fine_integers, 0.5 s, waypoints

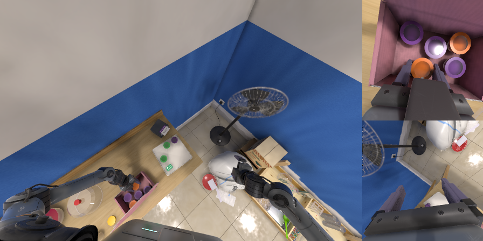R 318 -290 307, 42 0 -91, -91 0 -42, 94. L 84 322 45, -22 -34 -91, -83 55 0, 54. Base. Head 10 66. Camera 219 10 1046, 40 7 -91, 18 -98 0
31765,-29020,30675,-19751,19815,-4400,9400,8413,32235,4541,13060,-24264,2839,5374,0,0,0,1759,11507

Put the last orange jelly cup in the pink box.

31727,-28994,30687,-19749,19811,-4390,9400,5570,32057,3778,13083,-24290,2819,5070,-5,17,1,1771,11508
